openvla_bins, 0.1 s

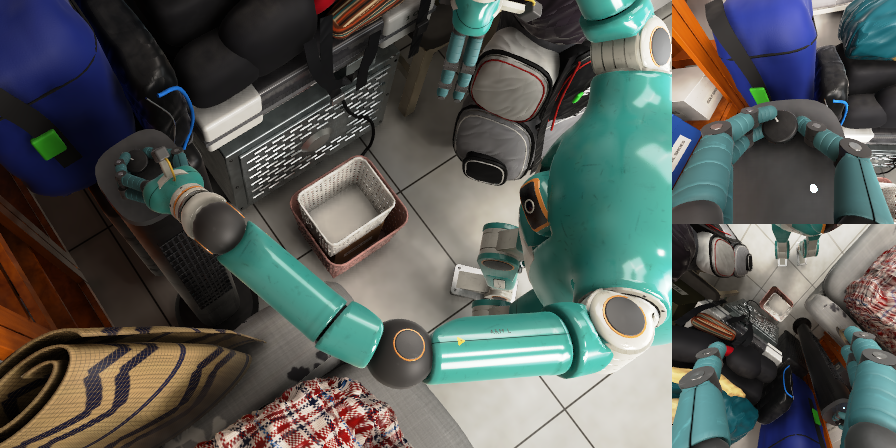R 175 -254 1061, -5 30 95, -18 94 -30, 126, tips 0 -75 146, 12 74 147, -12 74 147. L -310 -101 1165, -64 -45 62, 76 -50 41, 22, tips 0 20 144, 12 -16 145, -12 -23 146. Camera 2214, 5 -30 -95

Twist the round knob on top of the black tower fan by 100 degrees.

128 128 128 128 128 128 255 128 128 128 128 128 128 128 128 128 128 128 128 128 128 128 47 128 131 129 128 126 128 128 125 128
